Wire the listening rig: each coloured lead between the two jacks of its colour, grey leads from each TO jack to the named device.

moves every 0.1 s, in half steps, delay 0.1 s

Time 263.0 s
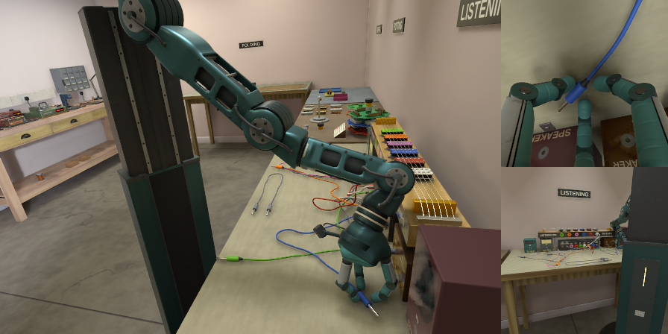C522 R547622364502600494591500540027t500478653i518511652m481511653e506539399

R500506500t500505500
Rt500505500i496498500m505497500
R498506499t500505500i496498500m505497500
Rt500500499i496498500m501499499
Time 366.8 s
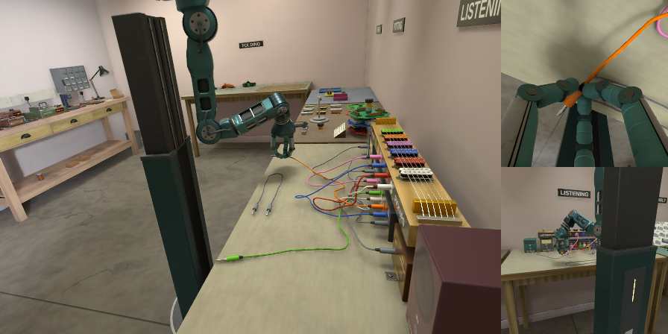C522 R528604529497600503480503402006t500483653i506503648m491505649e465565506

R544464461488436468500
R536468463484446450500
R528474464477448443500
R524478467470448447500
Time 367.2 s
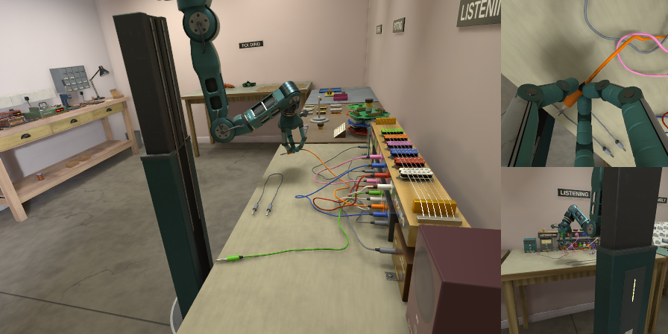C522 R537596521524597497523492403006t500483653i506503648m491505649e466565506

R525482473464446452500
R526484475460444459500
R522486475457440465500
R520486476454440470500
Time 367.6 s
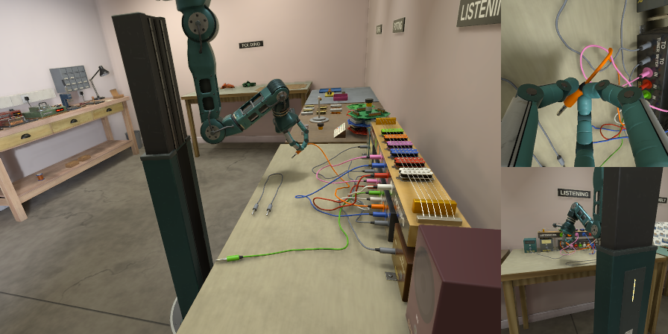C522 R543592515556582490550457425006t500483653i506503648m491505649e459565506

R520486476452438474500
R518488476451438479500
R518488476450438485500
R520488478449438489500
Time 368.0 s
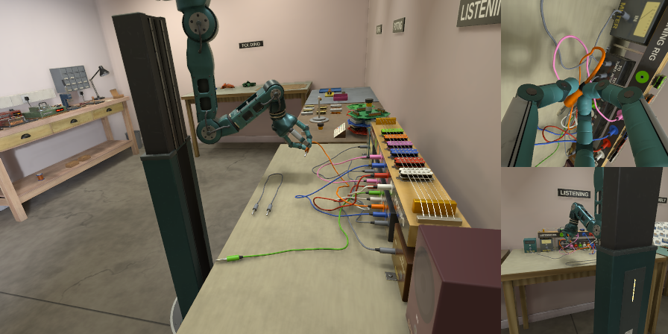C522 R547589509573568493564429470006t500483653i506503648m491505649e457565506

R523488479446438494500
R520490478445440498500
R520488478446440504500
R520488478445442510500
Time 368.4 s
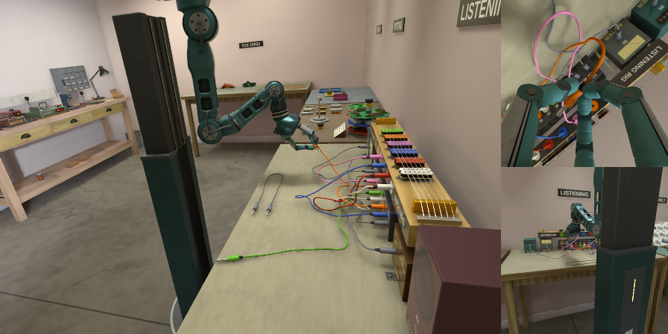C522 R552587505576564501562426526006t500483653i506503648m491505649e460565506

R524488477444444517500
R525490479443446521500
R526488479444448527500
R528486476447450532500
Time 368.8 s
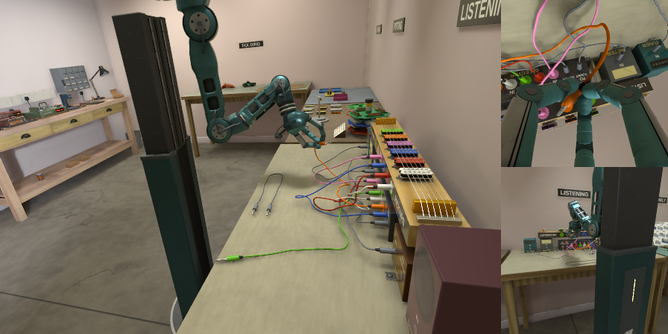C522 R556585500567575503549453574006t500483653i505503648m491505649e471565507

R534486473451452542500
R539486472454454547500
R549474466463454554500
R558468461474458556500
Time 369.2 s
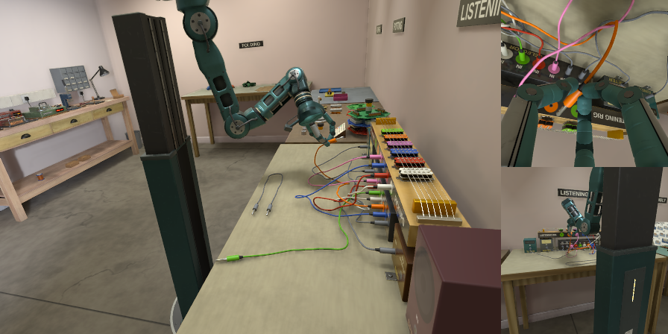C522 R563582494541591494527494596006t500483653i505503648m491505649e490561509

R566488459493472548500
R565518465505490538500
R548538477511500524500
R528542487509504515500
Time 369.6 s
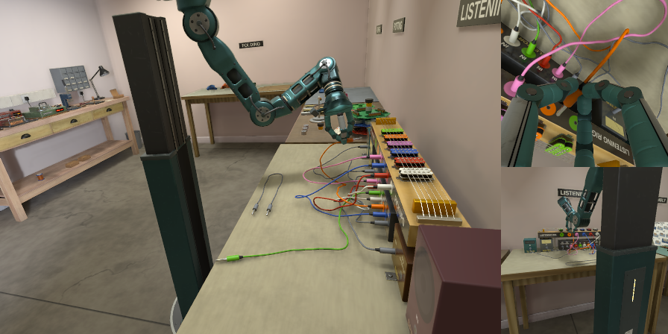C522 R575582487511599495511504599006t500483653i505503648m491505649e511551506

R509530496
hold
hold
hold
